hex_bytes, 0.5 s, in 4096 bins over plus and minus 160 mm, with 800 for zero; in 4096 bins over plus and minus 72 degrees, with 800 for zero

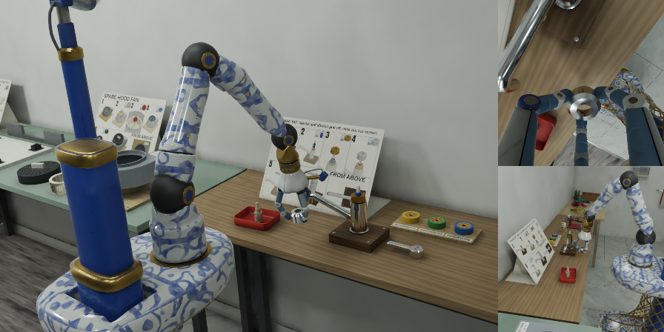R 82 778 1653, 11 99 8, -62 13 -77, 40, tips 0 -24 145, 26 15 146, -25 16 145. Camera 1659, -3 35 94, 100 9 0

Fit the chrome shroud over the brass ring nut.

AD152443D8E287B740D298007EC8137F88127F9800800800
